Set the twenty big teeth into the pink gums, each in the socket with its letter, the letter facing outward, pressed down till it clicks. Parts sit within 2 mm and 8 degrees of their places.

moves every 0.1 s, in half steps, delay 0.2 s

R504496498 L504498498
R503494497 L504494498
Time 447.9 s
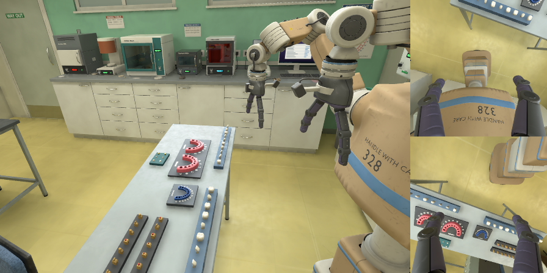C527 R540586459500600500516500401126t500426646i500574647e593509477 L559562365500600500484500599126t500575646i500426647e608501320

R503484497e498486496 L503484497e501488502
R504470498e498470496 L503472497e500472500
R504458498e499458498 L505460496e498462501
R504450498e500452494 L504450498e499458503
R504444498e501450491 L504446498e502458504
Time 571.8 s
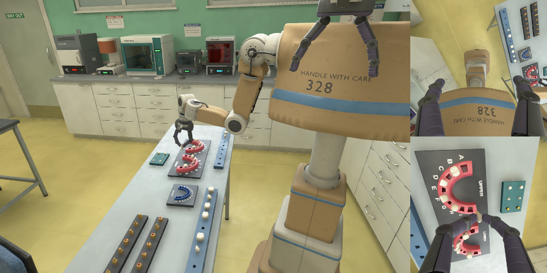C527 R465641510484599506411483543005t500490645i500512646e528595473 L561523373500600500412500548126t500575646i500426647e627461385

R548504552499550498500
R534508535500534500500
R525512524502524499500
R516512513502514499500
R511508506502508499500
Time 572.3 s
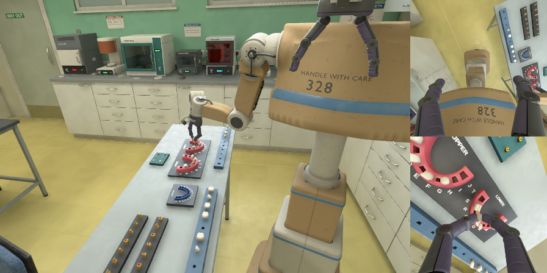C527 R477643525489599512441484579005t500490645i500512646e530594477 L561523373500600500412500548126t500575646i500426647e627461385

R508502503
hold
hold
R503498501
hold
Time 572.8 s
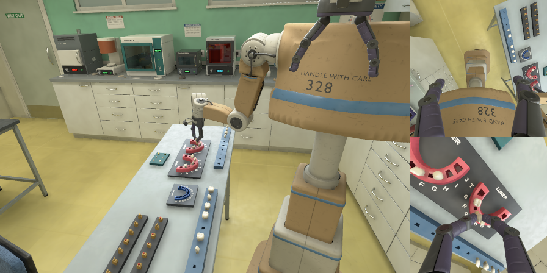C527 R478645527491599514445483582005t500490645i500512646e530595476 L561523373500600500412500548126t500575646i500426647e627461385

hold
R501504497504504505500
R502512495508506508500
R504516494507504506500
R500514496
R501512497
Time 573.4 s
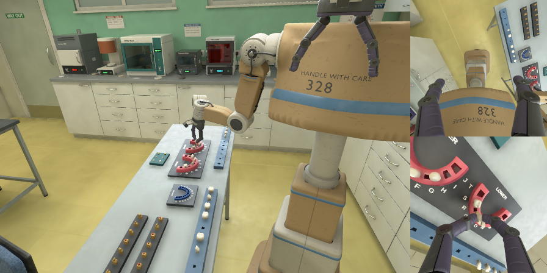C527 R478648526488598518448478583005t500490645i500512646e530596471 L561523373500600500412500548126t500575646i500426647e627461385

R503506501
hold
R503498501
hold
hold
hold
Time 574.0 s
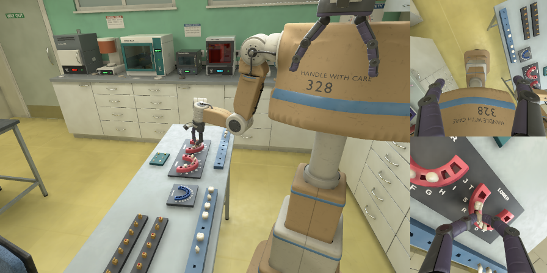C527 R478650526488598518448478583005t500490645i500512646e529596469 L561523373500600500412500548126t500575646i500426647e627461385

R503498501500502500500
R504500500
R505504502
R505510502
R503516501
R500518500
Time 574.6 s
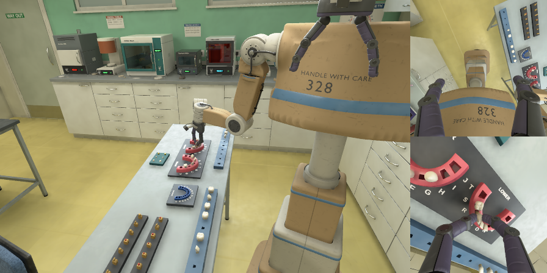C527 R479652526488598518449478583005t500490645i500512646e528596468 L561523373500600500412500548126t500575646i500426647e627461385

R503520501
R503522501
R504520498
R502524499
R503524501
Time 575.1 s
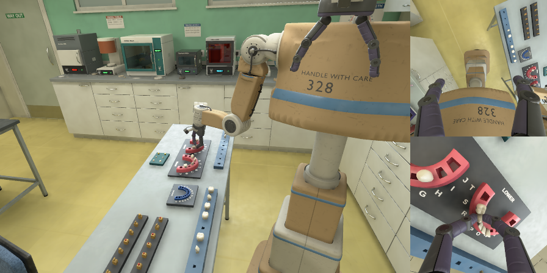C527 R478656526487597519449477583005t500492644i500514646e524595464 L561523372500600500412500548126t500575646i500426647e627461385

R503522501
R503510501
R503498501
R503494501
R502490499t500524486i500460474
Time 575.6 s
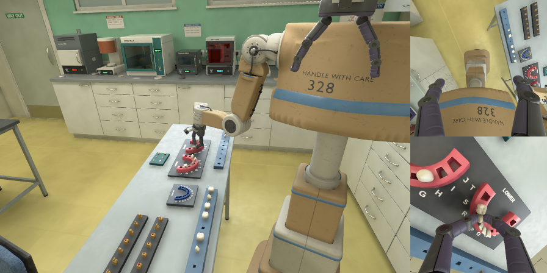C527 R478655526488597519449478583005t500491644i500514646e525596465 L561523373500600500412500548126t500575646i500426647e627461385

R504490498
hold
hold
hold
hold
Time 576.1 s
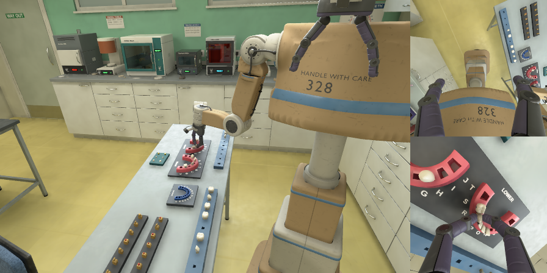C527 R478654526488598518449478583005t500491645i500513646e526596465 L561523373500600500412500548126t500575646i500426647e627461385

R503494501
Rt500526485i500461475
R503494501
hold
hold
hold
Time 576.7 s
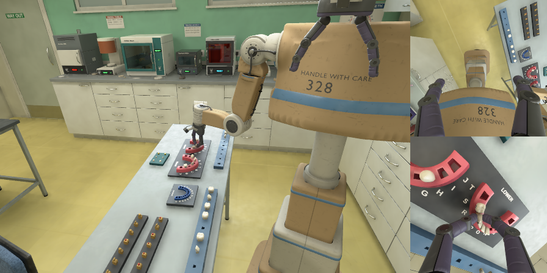C527 R478654526488598518449478583005t500491645i500513646e526596466 L561523373500600500412500548126t500575646i500426647e627461385

R503502501
R503506501t500520489i500469483
Rt500507497i500489496
Rt500499500i500501500
Rt500497500i500503500
Rt500497500
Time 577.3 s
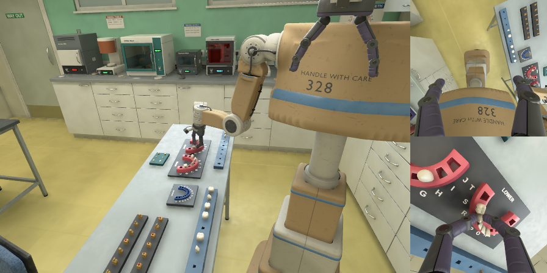C527 R478655526488598518449478583008t500490645i500515647e525596465 L561523373500600500412500548126t500575646i500426647e627461385

hold
hold
R503496501491500495500
R501494502485500491500t500502501i500494500
R502494504488500492500
